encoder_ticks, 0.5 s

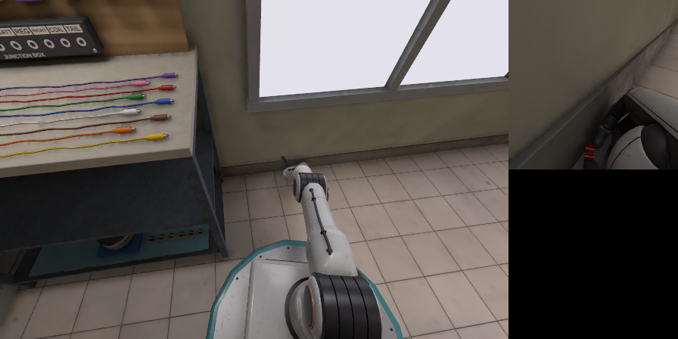R joints -1 100 43 -114 25 166, 875 -32 -1, 45 23 -86, 49 -87 2, 9, tips 24 44 154, 25 86 155, 9 62 98, -14 58 87, -30 57 79. Torso joints 28. Base. Head 5 52. Camera 17 163 1088, 61 5 -79, 9 -100 0
2032,3188,2537,754,2337,3935,9,24,44,154,25,86,155,9,62,98,-14,58,87,-30,57,79,28,0,0,2048,2104,2639

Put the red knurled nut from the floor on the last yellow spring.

2025,3194,2521,802,2350,3896,6,25,47,154,25,86,155,9,62,94,-14,59,85,-30,58,77,28,0,0,2048,2103,2639
